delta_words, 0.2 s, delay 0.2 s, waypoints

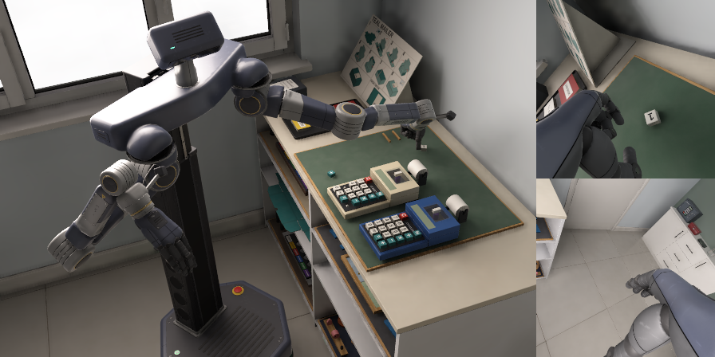R -306 1086 1089, 1 100 0, 80 -1 -59, 96, tips 15 -12 123, 21 106 124, 4 106 125, -13 107 122, -28 104 102. L 437 1349 1855, -1 100 -1, 3 -1 -100, 20, tips 17 -22 107, 17 -71 108, 7 -44 74, -10 -40 66, -22 -39 59. Base. Camera 1406, -4 62 78, 100 7 0

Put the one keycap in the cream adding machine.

R right 0 tipaway 0 L right 34 down 26 away 28 cw 12 tipright 1 open 1t500501501m500500500r500499500l501499500 B501500500
